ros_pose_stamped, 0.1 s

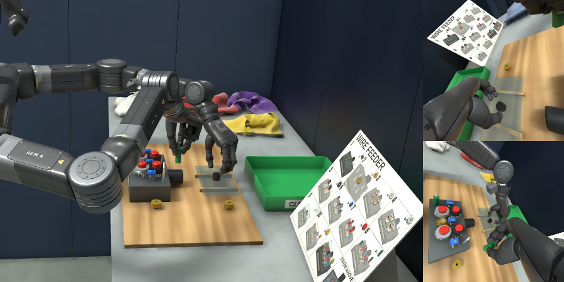R 543 -86 177, 0 0 -100, 71 70 0, 6, tips 15 35 124, 24 56 126, 6 56 125, -10 41 57, -22 41 51. L 679 34 69, 0 0 -100, -61 80 0, 34, tips 15 -23 125, 24 -71 125, 6 -71 125, -10 -40 66, -21 -39 59. Base. Camera 340 -1445 762, 19 91 -38, 98 -18 8
right_pose: {position: {x: 0.5435, y: -0.0861, z: 0.1767}, orientation: {x: -0.387, y: -0.922, z: 0.000, w: 0.002}}
right_gripper: {position: 0.0061}
right_thumb: {thumb_x: 0.0151, thumb_y: 0.0352, thumb_z: 0.1244}
right_index: {index_x: 0.0237, index_y: 0.0562, index_z: 0.1257}
right_middle: {middle_x: 0.0057, middle_y: 0.0563, middle_z: 0.1254}
right_ring: {ring_x: -0.0096, ring_y: 0.0410, ring_z: 0.0569}
right_little: {little_x: -0.0216, little_y: 0.0408, little_z: 0.0514}
left_pose: {position: {x: 0.6786, y: 0.0340, z: 0.0688}, orientation: {x: 0.319, y: -0.948, z: 0.001, w: 0.002}}
left_gripper: {position: 0.0338}
left_thumb: {thumb_x: 0.0151, thumb_y: -0.0225, thumb_z: 0.1247}
left_index: {index_x: 0.0238, index_y: -0.0713, index_z: 0.1254}
left_middle: {middle_x: 0.0065, middle_y: -0.0714, middle_z: 0.1251}
left_ring: {ring_x: -0.0099, ring_y: -0.0402, ring_z: 0.0657}
left_little: {little_x: -0.0215, little_y: -0.0394, little_z: 0.0594}
base: {forward: 0.0000, left: 0.0000, turn_left: 0.000}

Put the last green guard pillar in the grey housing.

right_pose: {position: {x: 0.5215, y: -0.0525, z: 0.1765}, orientation: {x: -0.375, y: -0.927, z: 0.000, w: 0.002}}
right_gripper: {position: 0.0000}
right_thumb: {thumb_x: 0.0170, thumb_y: 0.0488, thumb_z: 0.1202}
right_index: {index_x: 0.0217, index_y: 0.0472, index_z: 0.1227}
right_middle: {middle_x: 0.0056, middle_y: 0.0503, middle_z: 0.1228}
right_ring: {ring_x: -0.0106, ring_y: 0.0416, ring_z: 0.0561}
right_little: {little_x: -0.0215, little_y: 0.0416, little_z: 0.0507}
left_pose: {position: {x: 0.6788, y: 0.0342, z: 0.0687}, orientation: {x: 0.319, y: -0.948, z: 0.001, w: 0.001}}
left_gripper: {position: 0.0339}
left_thumb: {thumb_x: 0.0152, thumb_y: -0.0224, thumb_z: 0.1247}
left_middle: {middle_x: 0.0067, middle_y: -0.0707, middle_z: 0.1250}
left_ring: {ring_x: -0.0100, ring_y: -0.0402, ring_z: 0.0652}
left_little: {little_x: -0.0213, little_y: -0.0395, little_z: 0.0595}
base: {forward: 0.0000, left: 0.0001, turn_left: 0.000}
